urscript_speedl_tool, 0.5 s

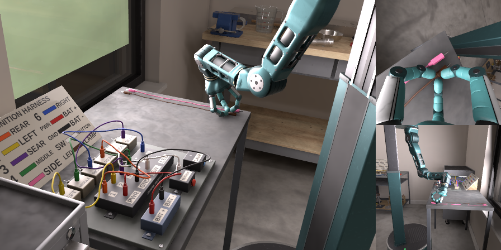R 189 590 1254, 48 86 -19, 9 -26 -96, 14, tips 0 -16 136, 13 7 136, -13 8 136. Base. Camera 1397, 3 46 89, 100 -6 0

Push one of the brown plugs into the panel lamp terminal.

speedl(in_tool([0.006, 0.002, 0.010, 0.00, 0.00, 0.00]), a=5)
rq_move(232)
set_thumb([0.000, 0.002, 0.000])
set_index([0.000, 0.000, 0.000])
set_middle([0.000, 0.000, 0.000])
set_base([0.000, 0.000, 0.000])
